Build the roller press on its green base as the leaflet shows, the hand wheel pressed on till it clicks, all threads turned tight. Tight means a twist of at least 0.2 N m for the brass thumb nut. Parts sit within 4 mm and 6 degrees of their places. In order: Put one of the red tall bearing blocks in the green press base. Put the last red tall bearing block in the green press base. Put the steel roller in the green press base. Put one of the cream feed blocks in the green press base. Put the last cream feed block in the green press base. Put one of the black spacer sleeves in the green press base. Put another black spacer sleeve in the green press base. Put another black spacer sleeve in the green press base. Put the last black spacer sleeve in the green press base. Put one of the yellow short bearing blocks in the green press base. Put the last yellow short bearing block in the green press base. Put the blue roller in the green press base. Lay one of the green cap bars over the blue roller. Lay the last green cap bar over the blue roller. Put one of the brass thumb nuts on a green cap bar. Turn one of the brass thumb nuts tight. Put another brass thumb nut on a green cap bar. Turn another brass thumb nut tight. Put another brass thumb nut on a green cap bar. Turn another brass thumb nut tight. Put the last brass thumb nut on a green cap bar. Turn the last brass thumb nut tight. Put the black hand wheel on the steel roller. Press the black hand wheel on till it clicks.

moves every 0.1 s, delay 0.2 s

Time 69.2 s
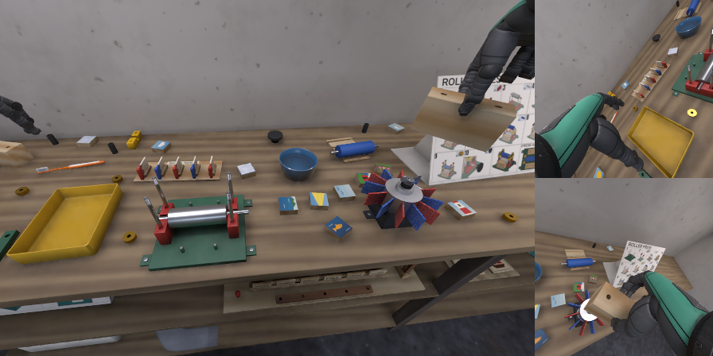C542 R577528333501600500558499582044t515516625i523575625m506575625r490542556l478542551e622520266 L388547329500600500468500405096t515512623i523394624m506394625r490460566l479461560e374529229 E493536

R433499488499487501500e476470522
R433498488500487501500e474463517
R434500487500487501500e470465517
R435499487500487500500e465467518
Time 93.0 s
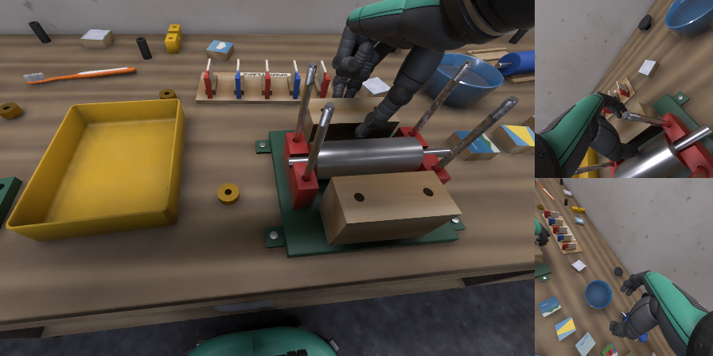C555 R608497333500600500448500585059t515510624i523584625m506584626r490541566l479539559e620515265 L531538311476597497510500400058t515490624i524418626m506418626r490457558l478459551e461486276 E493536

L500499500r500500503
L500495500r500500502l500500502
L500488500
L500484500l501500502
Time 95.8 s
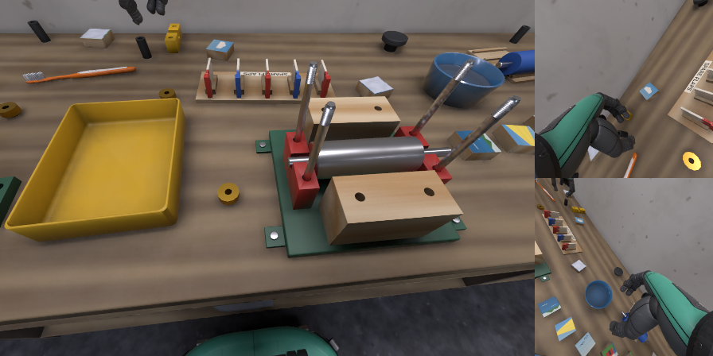C555 R608497333500600500448500585059t515510624i523584625m506584626r490541566l479539559e620515265 L451531362497600500467499406033t515477624i524429626m506429626r490460566l478461560e403504269 E493536

L477505514500504499500e505504505
L489502507e503502503
hold
L500500500500500500500
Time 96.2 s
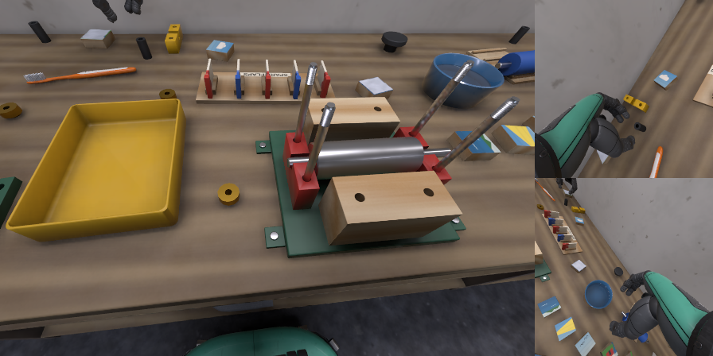C555 R608497333500600500448500585059t515510624i523584625m506584626r490541566l479539559e620515265 L437534371500600500460500408033t515477624i524429626m506429626r490460566l478461560e404508272 E493536

hold
L500499499
L501500499
L504507500
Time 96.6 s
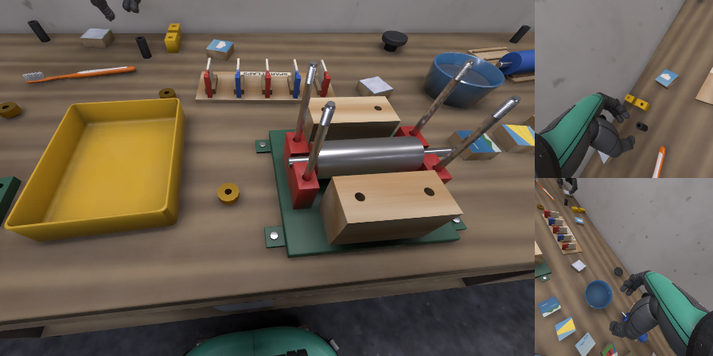C555 R608497333500600500448500585059t515510624i523584625m506584626r490541566l479539559e620515265 L437533371500600500460500408033t515477624i524429626m506429626r490460566l478461560e405508272 E493536

L508515501
L509521501
L507523500501500499500
L504522500
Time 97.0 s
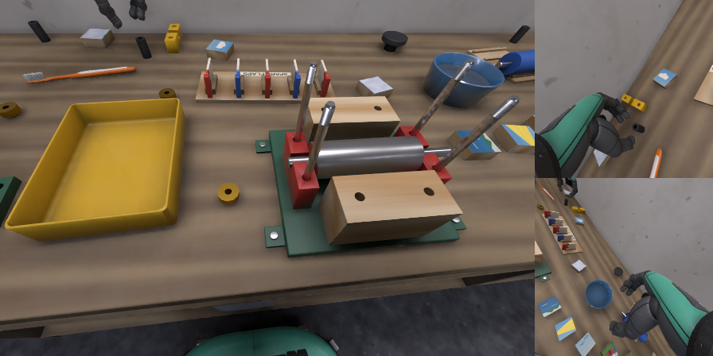C555 R608497333500600500448500585059t515510624i523584625m506584626r490541566l479539559e620515265 L439537371500600500460500408033t515477624i524429626m506429626r490460566l478461560e404509272 E493536

L501519500
L500510500
L500504499
hold
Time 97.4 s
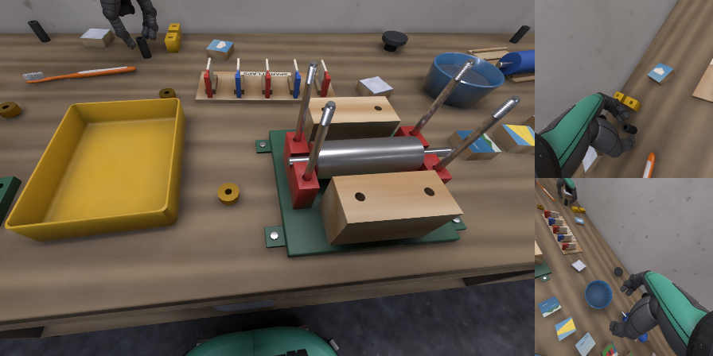C555 R608497333500600500448500585059t515510624i523584625m506584626r490541566l479539559e620515265 L441546371500600500460501408033t515477624i524429626m506429626r490460566l478461560e403513272 E493536

hold
Lt500498501i500504500m500504500
Lt500496501i500506500m500506500
Lt500495500i500506500
L500499500t500494500i500506500m500506500
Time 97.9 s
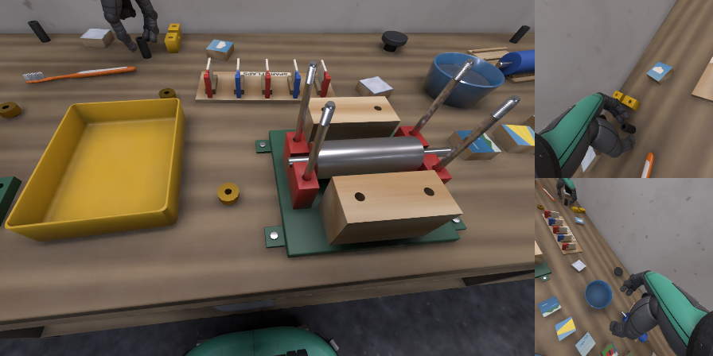C555 R608497333500600500448500585059t515510624i523584625m506584626r490541566l479539559e620515265 L441546371500600500460501408032t515477624i524430626m506430626r490460566l478461560e402514272 E493536

Lt500494500i500506500m500506500
Lt500495500i500506500m500506500
Lt500494500i500506500m500506500
Lt500499500i500506500
